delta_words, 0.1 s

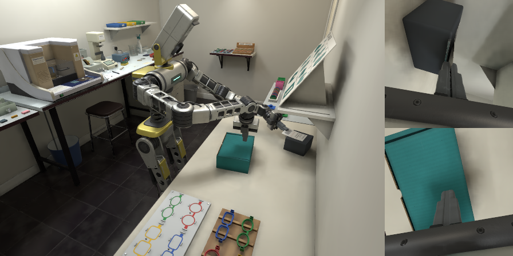R 246 600 974, 9 97 24, 94 0 -35, 0. L 513 652 1146, 40 17 -90, 8 -99 -15, 0. Base. Camera 736, -1 48 88, 100 2 0

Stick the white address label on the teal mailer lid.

R right 0 L up 23 away 1 tipaway 1 close 1 B500500500
